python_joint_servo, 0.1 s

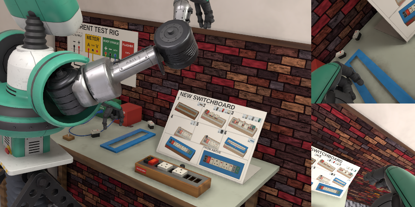R joints 122 37 -70 86 -97 105 -133, 475 -148 607, 0 0 -100, 100 0 0, 96, tips 15 -12 123, 21 106 124, 4 106 125, -13 107 122, -28 104 102. L joints 7 53 -18 117 30 -68 37, 460 285 107, 0 1 -100, -100 -4 0, 44, tips 15 -6 125, 15 -88 126, 7 -44 74, -10 -41 66, -21 -39 60. Torso joints 352. Base. Camera -392 -1102 744, 59 75 -31, 80 -60 6
right.servo_j([2.137, 0.645, -1.226, 1.494, -1.685, 1.837, -2.322])
right.gripper.move(0.096)
right.move_thumb(0.015, -0.012, 0.123)
right.move_index(0.021, 0.106, 0.124)
right.move_middle(0.004, 0.106, 0.125)
right.move_ring(-0.013, 0.107, 0.122)
right.move_little(-0.028, 0.104, 0.102)
left.servo_j([0.127, 0.920, -0.312, 2.043, 0.525, -1.185, 0.651])
left.gripper.move(0.044)
left.move_thumb(0.015, -0.006, 0.125)
left.move_index(0.015, -0.088, 0.126)
left.move_middle(0.007, -0.044, 0.074)
left.move_ring(-0.010, -0.041, 0.066)
left.move_little(-0.021, -0.039, 0.060)
torso.move(0.352)
base.move(0.000, 0.000, 0.000)

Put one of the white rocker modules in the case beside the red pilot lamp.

right.servo_j([2.135, 0.646, -1.226, 1.496, -1.686, 1.836, -2.322])
left.servo_j([0.024, 1.050, -0.198, 1.989, 0.694, -1.040, 0.537])
left.move_index(0.015, -0.087, 0.126)
left.move_middle(0.007, -0.043, 0.073)
left.move_little(-0.021, -0.039, 0.059)
torso.move(0.353)
